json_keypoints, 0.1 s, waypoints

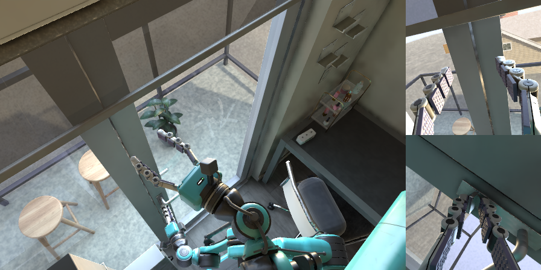R 538 251 783, 94 -8 -32, 33 30 89, 19. L 422 234 1552, 93 38 0, 38 -93 0, 70. Camera 117 274 2088, 45 -25 -86, -50 -87 -1
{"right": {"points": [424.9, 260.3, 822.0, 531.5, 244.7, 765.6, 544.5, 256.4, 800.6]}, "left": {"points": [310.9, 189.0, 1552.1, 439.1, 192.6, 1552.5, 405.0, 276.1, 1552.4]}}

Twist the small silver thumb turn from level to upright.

{"right": {"points": [426.1, 259.5, 821.9, 536.0, 241.6, 776.0, 540.8, 258.8, 785.0]}, "left": {"points": [311.8, 189.6, 1552.7, 440.1, 192.3, 1552.1, 406.0, 276.8, 1552.2]}}
